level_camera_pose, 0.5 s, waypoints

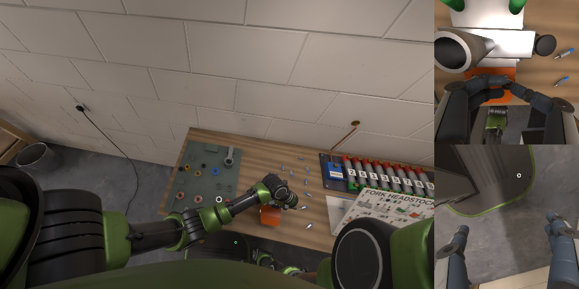R 204 1189 -86, 3 100 8, 37 -9 92, 126, tips 0 -75 146, 12 74 147, -12 74 147. L 295 820 173, 6 100 -2, 96 -6 -27, 6, tips 0 13 129, 12 -10 131, -12 -10 131. Base. Camera 1726, 0 84 54, 100 0 0
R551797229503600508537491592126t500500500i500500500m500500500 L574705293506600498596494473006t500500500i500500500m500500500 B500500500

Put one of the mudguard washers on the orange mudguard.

L573707294505600498596494473000t500496498i500504498m500503499
